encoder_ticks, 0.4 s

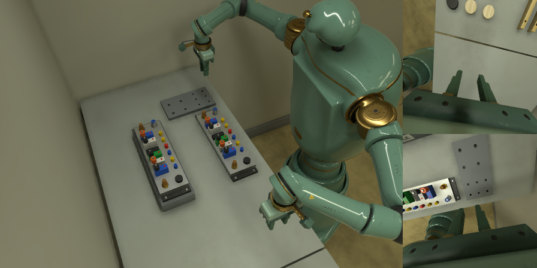R joints 99 73 -82 115 134 -120 76, 428 -366 1003, 0 0 -100, 11 -99 0, 26. L joints 78 73 -61 116 132 -125 1, 424 367 982, 0 0 -100, 99 11 0, 36. Torso joints 292. Camera 722 759 1920, -15 -64 -75, -96 28 -5
3170,2884,1119,3353,3573,682,2913,26,2933,2876,1352,3366,3544,630,2065,36,292

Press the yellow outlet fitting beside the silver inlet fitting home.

done
